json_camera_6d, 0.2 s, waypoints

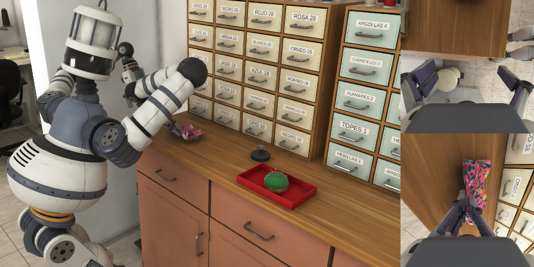R -89 -15 1441, 57 54 62, 64 -77 9, 4. L -236 -124 1614, 31 95 10, -67 29 -68, 120. Camera 1462, 0 -92 -40
{"right": {"position": [-0.089, -0.015, 1.441], "rotation": [-0.524, -0.344, 0.779, 0.636, -0.766, 0.089], "gripper": 0.004}, "left": {"position": [-0.236, -0.124, 1.614], "rotation": [0.671, -0.142, -0.727, -0.673, 0.294, -0.679], "gripper": 0.120}}

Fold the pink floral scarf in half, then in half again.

{"right": {"position": [-0.096, -0.007, 1.438], "rotation": [-0.523, -0.343, 0.780, 0.638, -0.764, 0.093], "gripper": 0.005}, "left": {"position": [-0.236, -0.125, 1.613], "rotation": [0.671, -0.142, -0.727, -0.673, 0.295, -0.678], "gripper": 0.120}}
